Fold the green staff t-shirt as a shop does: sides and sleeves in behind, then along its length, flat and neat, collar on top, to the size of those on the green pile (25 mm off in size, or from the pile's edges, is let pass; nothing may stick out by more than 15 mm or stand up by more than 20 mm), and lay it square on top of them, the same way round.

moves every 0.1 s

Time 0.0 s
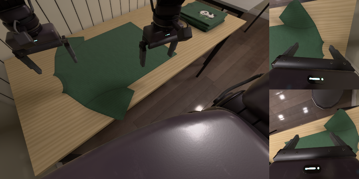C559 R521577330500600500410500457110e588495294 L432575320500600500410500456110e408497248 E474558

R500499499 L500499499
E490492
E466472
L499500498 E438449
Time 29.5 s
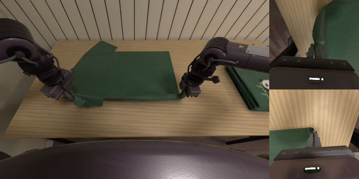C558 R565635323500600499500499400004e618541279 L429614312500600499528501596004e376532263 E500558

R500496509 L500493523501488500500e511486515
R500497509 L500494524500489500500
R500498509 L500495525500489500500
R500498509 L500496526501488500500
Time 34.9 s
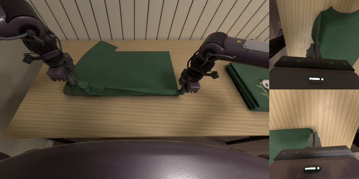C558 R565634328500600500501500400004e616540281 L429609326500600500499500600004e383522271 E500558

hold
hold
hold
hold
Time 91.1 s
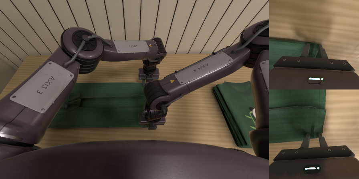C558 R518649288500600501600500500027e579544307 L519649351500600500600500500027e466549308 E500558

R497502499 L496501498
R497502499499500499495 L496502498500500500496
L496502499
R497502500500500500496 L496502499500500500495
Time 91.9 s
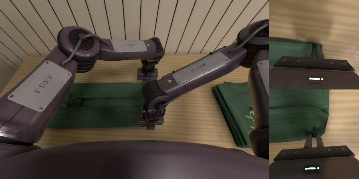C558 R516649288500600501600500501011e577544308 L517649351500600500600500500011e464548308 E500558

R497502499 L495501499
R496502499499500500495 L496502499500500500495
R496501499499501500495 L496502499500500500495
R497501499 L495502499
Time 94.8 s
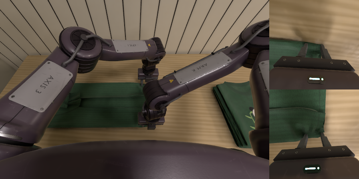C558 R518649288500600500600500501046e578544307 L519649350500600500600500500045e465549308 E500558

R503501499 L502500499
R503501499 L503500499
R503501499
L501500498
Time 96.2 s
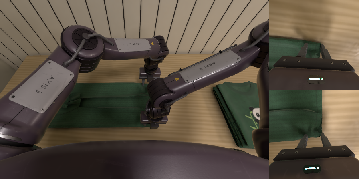C558 R520646288500600500600500500046e582542306 L520646350499600500600501500046e467547307 E500558

R501496502500500501500 L500496496500499501500
R501498503 L500498496
R503499504500500501500 L501499494500500502500
R503499505500500502500 L502499492
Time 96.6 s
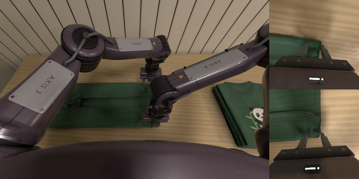C558 R521645289498600500600502500046e585541304 L521645348497600500600503500046e468547306 E500558

R503499506500500502500 L502498491500500502500
R503499506500500502500 L502498491
R502499506 L502499492501500501500
R502499505500500501500 L501499494500500502500
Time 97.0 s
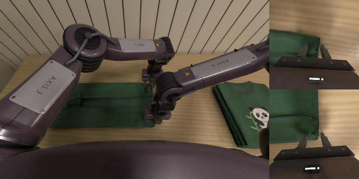C558 R523645292495600500600505500046e590541302 L522645345494600500600506500046e469546306 E500558

R501500503500500501500 L500499495
R501500502 L500500496
hold
L499499498
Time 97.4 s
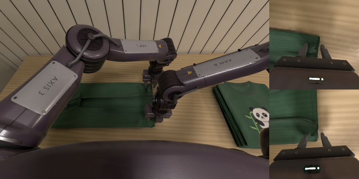C558 R524645294494600500600506500046e592541301 L523645344493600500600507500046e470546305 E500558

hold
hold
R498500499 L499501498
R498502499 L499502498
R497504499500500501500 L498504499
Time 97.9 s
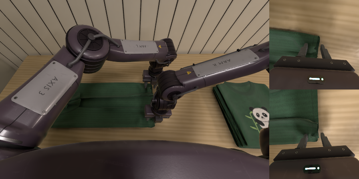C558 R523646294494600500600506500046e591541301 L523645344493600500600507500046e471547305 E500558

R497505499 L498505499501500500500
R497505499 L498506499
R497505499 L498505499
R498504500501500501500 L498504499
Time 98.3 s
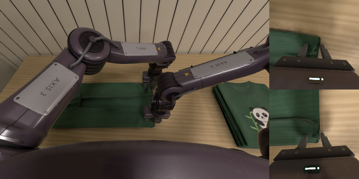C558 R522648294493600500600507500046e591543302 L523648344493600500600507500046e471548305 E500558

R498503500 L499502499
hold
L499500498
hold
L499500499500500500500
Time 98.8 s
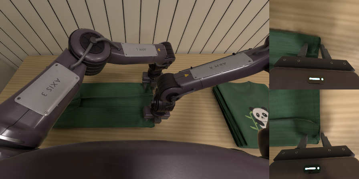C558 R522649294492600500600508500046e591544302 L523649344493600500600507500046e471549305 E500558

R499499499
hold
hold
hold
R499501499
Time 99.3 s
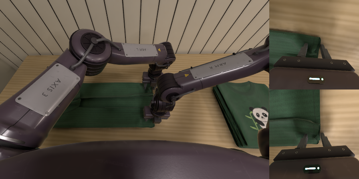C558 R522649294492600500600508500046e591544302 L523649344493600500600507500046e471549305 E500558

L499501499
R499502499
R499502499
R499502499
hold
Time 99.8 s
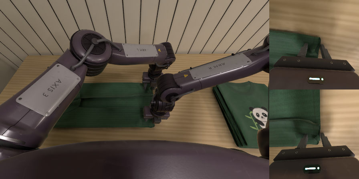C558 R522650294492600500600508500046e591544302 L523649344493600500600507500046e471549305 E500558

L498501499
hold
hold
L499501499
R499501499
R499501499500500500495 L499501499500500500495
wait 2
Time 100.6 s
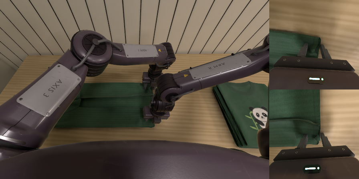C558 R522650294492600500600508500046e591544302 L523650344492600500600508500046e472549305 E500558

hold
R500502499
hold
R500501499500500500496 L499501499500500500496
R499501499 L498501499
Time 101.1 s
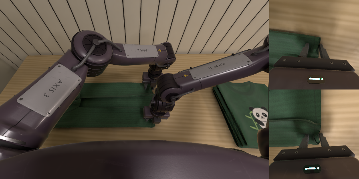C558 R522650294492600500600508500037e591544302 L523650344492600500600508500037e472549305 E500558

R498501499500500500496 L497501498500500500496
R497501499 L497501498
R497502499500500500496 L497501499500500500496
R497502499 L496501499
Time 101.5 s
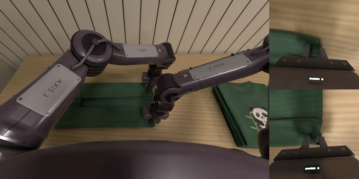C558 R521650294491600500600509500029e591544302 L522649344491600500600509500029e472549305 E500558

R497501499500500501496 L496501498500500501495
L496501499
R498502499500500501496 L497501499500500501497
R497502499 L496501498500500501500
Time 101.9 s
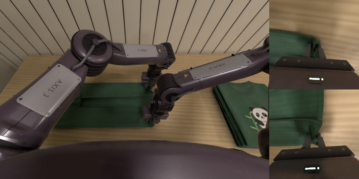C558 R520650294489599500599511500021e591545302 L521649344490599500599510500022e472549305 E500558

R497502499500500501496 L496501498500500501495
R496501499 L496501499500500502500
R497501499500500501495 L497501499500500502496
R497502499500500502500 L496501499500500502500
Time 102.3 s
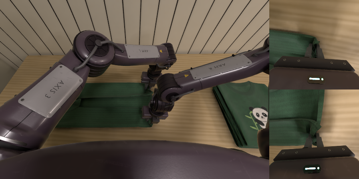C558 R519650294487599500599513500014e592545302 L520649344487599500599513500014e473549305 E500558

R497502499500500502493 L496501499500500502493
R497502499500500503493 L496500498500500503493
R497502498500500503500 L495500499500500503500
R497502498 L496500499
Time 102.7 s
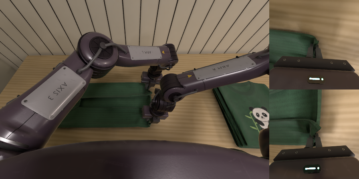C558 R518649294483599501599517500008e594546300 L519649344483599500599517500006e476550304 E500558

R496502498500500501500 L496500499500500501500
R497501498
hold
L498500498
R499502499
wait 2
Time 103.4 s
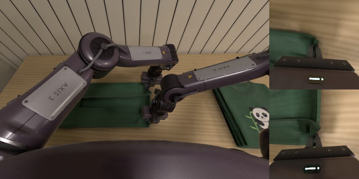C558 R517649294482598501598518500007e595546300 L518649344482598500598518500006e476550303 E500558

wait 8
R498501499 L497499499
R497499499499500499500 L496498499500500499500
R496497499499500498500 L494496499500500498500
R494494499500500497500 L493493499500500498500
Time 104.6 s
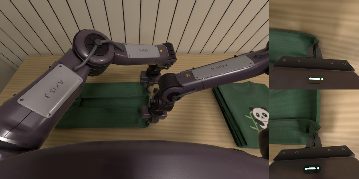C558 R516649294484599500599516500007e593546301 L517648344484599500599516500006e473548304 E500558

R493492498500499497500 L493491499500499498500
R493491498500499497500 L493490498500499497490
R494491499500500497500 L492490498
R493490499 L492490499500500498500
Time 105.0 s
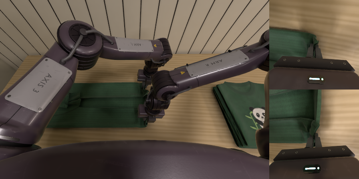C558 R514645294488599499599512500006e588543303 L514644344487599500599513501006e467545307 E500558

R492488499500500498500 L492489499500500498500
R492487499500500497500 L491488499500500498500
R490485499 L490485499500500497500
R489484499500500498500 L489483499
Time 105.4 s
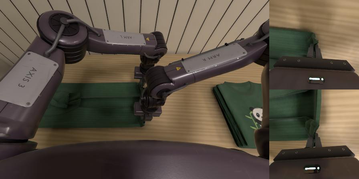C558 R510639294490600499600510500006e583540305 L510638344491600500600509501005e459541308 E500558

R488482498500500497500 L488482499500500498500
R488481498500500497500 L488480499500500497500
R488480499500500497500 L487479499500500497500
R487479499 L487479499500500498500e484482498
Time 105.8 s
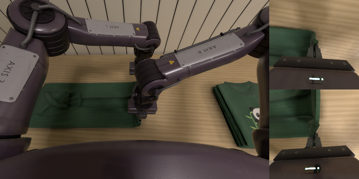C558 R505630294495600499600505500006e576535306 L505630344494600500600506501005e450535309 E500558

R487478499500500498500e485483500 L487479499500500498500e487478496
R488479499500500497500e483477499 L488478498500500498500
R489480499e484475496 L489479498499500498500
R489481499500500498500e487480496 L489480499499500498500
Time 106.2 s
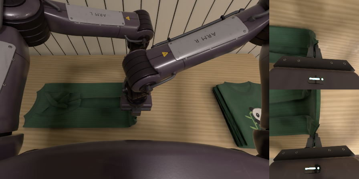C558 R500621294498600499600502500006e570526306 L500621344497600500600503501005e443527307 E500558

R490482499 L490482499500500498500
R491484499500500498500 L491484499500500498500
R492486499e491489497 L493486499
R494489499e493486495 L494489499500500499500
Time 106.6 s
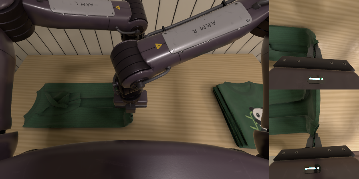C558 R496615294500600499600500500006e565520304 L497614344499600500600501501005e438523306 E500558

R496492499e495488495 L496492499
R498495499500500499500e496492497 L498495498
Re497496498 L499497499
R500499499
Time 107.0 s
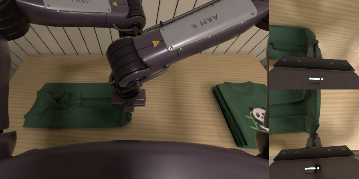C558 R495613294501600499600499500006e563516303 L496612344500600500600500501005e436522305 E500558

hold
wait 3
R501500498 L501500498
hold
hold
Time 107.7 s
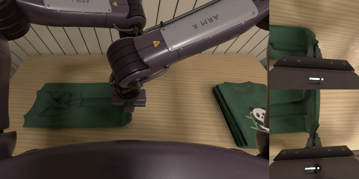C558 R496613294501600499600499500006e563516303 L496613344500600500600500501005e436522305 E500558

L500499499
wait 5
B500501500
B500505500
B500514500
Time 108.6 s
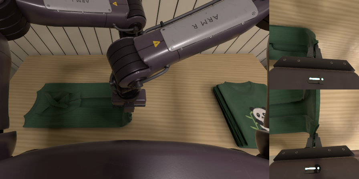C558 R495613294500600499600500500006e562516303 L496612344499600500600501501005e435522305 E500558

B500523500
B500532500
B500540500
B500547500
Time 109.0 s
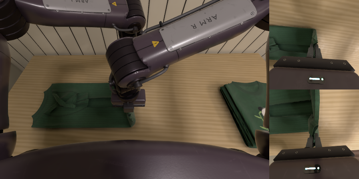C558 R495613294500600499600500501006e562516303 L495612344499600500600501501005e435522305 E500558

B500553500
B500557500
B500560500
B500562501
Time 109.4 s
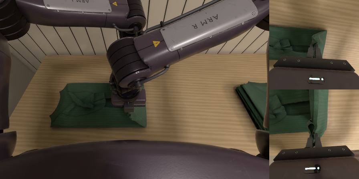C558 R496613294501600499600499500006e563516303 L496612344499600500600501501005e436522305 E500558

B500563501
B500562500
B500560500
B500557500
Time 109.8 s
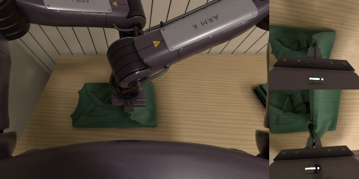C558 R496613294501600499600499500006e564516303 L496612344500600500600500501005e436522305 E500558

B500552500
B500546500
B500540500
B500532500
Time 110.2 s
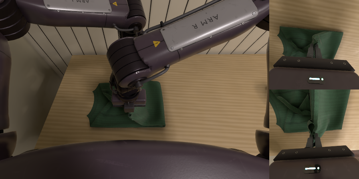C558 R496613294501600499600499500006e564516303 L496612344500600500600500501005e437522305 E500558

B500524500
B500515500
hold
hold
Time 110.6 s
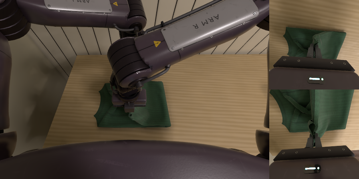C558 R496613294501600499600499500006e565516303 L497612344500600500600500501005e438522305 E500558

hold
hold
hold
hold
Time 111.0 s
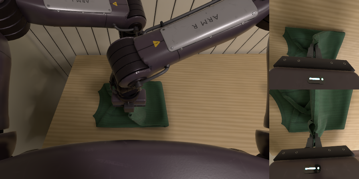C558 R495613294501600499600499500006e563516303 L496612344499600500600501501005e436522305 E500558

hold
hold
hold
hold
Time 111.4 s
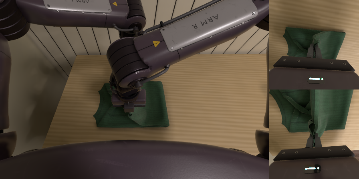C558 R496613294501600499600499500006e563516303 L496612344500600500600500501005e436522305 E500558

hold
hold
R498500499 L498500499
R497502499 L497502499e500498499
R494504499 L494504498e497498499
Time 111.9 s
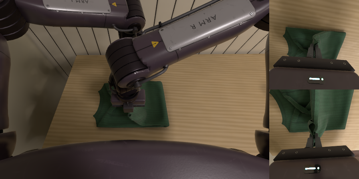C558 R495613294501600499600499501006e562516303 L495613344499600500600501501005e436521305 E500558

R491505499 L491505499500500499500
R487506499501500499500 L487507499
R486508499 L486509499500501499500
R485509500 L485509499501501498500
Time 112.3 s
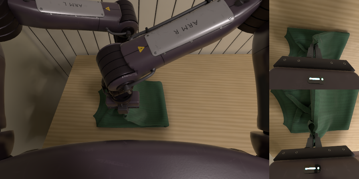C558 R490617294502600500600498501006e556518304 L490616344501600500600499500005e431522305 E500558

R484510500500501499500 L485510499
R485510499 L484510499500500499500
R485510499 L484511499500500499500
R486510499501500499500 L486510499500500499500
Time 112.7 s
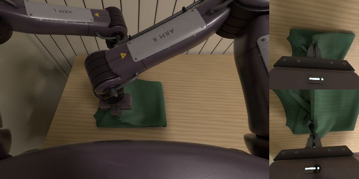C558 R483621294503600499600497500006e547521305 L483621344503600500600497500005e424525304 E500558

R487510499 L487510498500500499500
R488510499 L488510499500500499500
R488510499500500500500 L488511499500500499500
R488512499 L487512499500500499500
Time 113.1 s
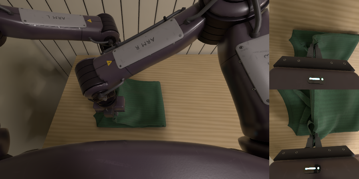C558 R477626294504600500600496500006e540524305 L477626344504600500600496500005e419528303 E500558

R487513499 L487513499
R487514499500500499500 L487514499500500499500
R487515500 L487514499
R487515499 L487514499501500499500
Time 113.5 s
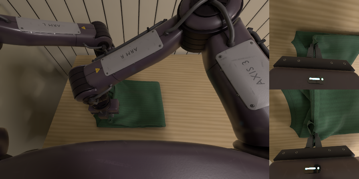C558 R471633294505600500600495500006e532529304 L471633344505600499600495500005e415531302 E500558

R488514499 L488514499
R489513499501500499500 L488515499500500499500
R493508499 L489513500e496505499
L493507499
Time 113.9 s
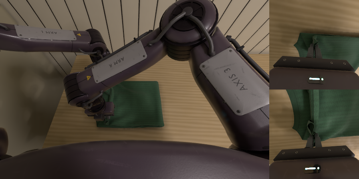C558 R466638294507600500600493500006e526533302 L466639344507600500600493500005e412534301 E500558

hold
R502499499
hold
hold
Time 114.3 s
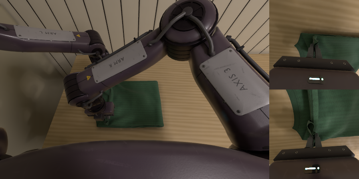C558 R466638294506600500600494500006e526533302 L465640344506600500600494500005e411533301 E500558

hold
L501499500
R502499500 L502499500
hold
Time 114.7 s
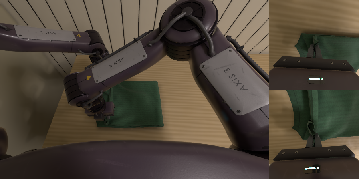C558 R466638294506600500600494500006e526533302 L465640344506600500600494500005e412533302 E500558

hold
hold
L501499499
R502499499 L503499499 B500501500
R505499499 L506499499 B500504500
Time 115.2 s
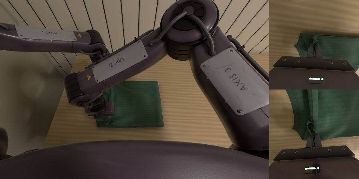C558 R467638294506600500600494500006e527533302 L466640344506600500600494500005e412533302 E500558

R508499499 L508499499 B500507500
R510500499 L509499499 B500509500
R512500499 L511499499 B500512500
R514499499 L514499499 B500513500
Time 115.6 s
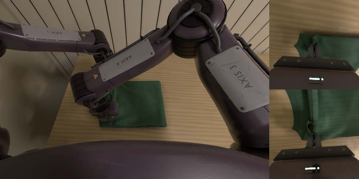C558 R471638294506600500600494500006e530532304 L470639344506600500600494500005e415534303 E500558

R515499499 L515500499 B500514500
R515500499 L515500499 B500514500
R515500499 L515499499 B500514500
R513499499 L514498499 B500513500
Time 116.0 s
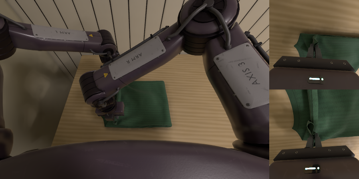C558 R478638294506600500600494500006e536531305 L477640344506600500600494500005e420535305 E500558

R512499499 L512499499 B500511500
R510499499 L510499499 B500509500
R508499499 L508499499 B500507500
R505499499 L505499499 B500504499
